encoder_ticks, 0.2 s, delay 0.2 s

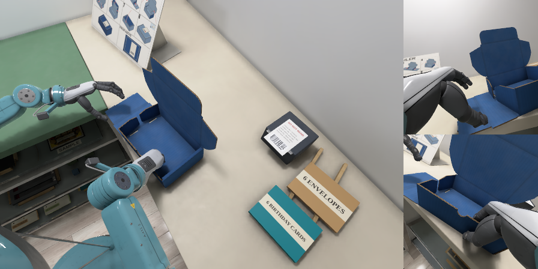R joints 45 19 -67 108 8 -81 82, 473 -1 18, 4 27 -96, 99 -10 1, 0, tips 15 37 124, 20 49 124, 3 49 123. L joints 9 33 -5 100 84 -32 -20, 531 228 61, 35 -63 -69, -86 7 -51, 78, tips 15 0 124, 21 -93 125, 4 -93 125. Torso joints 285. Base. Camera 371 -274 644, 40 31 -86, 64 -76 2
2563,2262,1291,3271,2142,1125,2978,0,15,37,124,20,49,124,3,49,123,2146,2427,1986,3185,3000,1689,1822,78,15,0,124,21,-93,125,4,-93,125,285,0,0,2048

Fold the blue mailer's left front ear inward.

2554,2261,1283,3253,2137,1136,2981,1,19,70,108,20,32,115,5,39,118,2056,2390,2073,3156,3085,1749,1847,78,15,0,124,21,-93,125,4,-93,125,285,0,0,2048
